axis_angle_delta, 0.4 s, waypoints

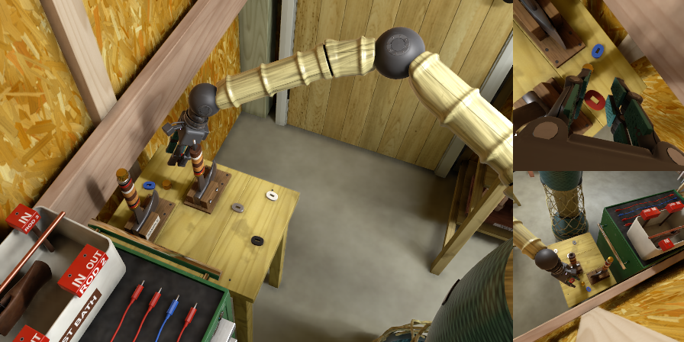R 984 50 113, 27 35 -90, 79 -61 0, 34. Camera 285 525 1215, 36 -43 -82, -76 -65 0

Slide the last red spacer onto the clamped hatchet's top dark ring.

position: -3.2 0.4 15.7; rotation: -0.04 0.01 -1.00 6.6; gripper: 2.8
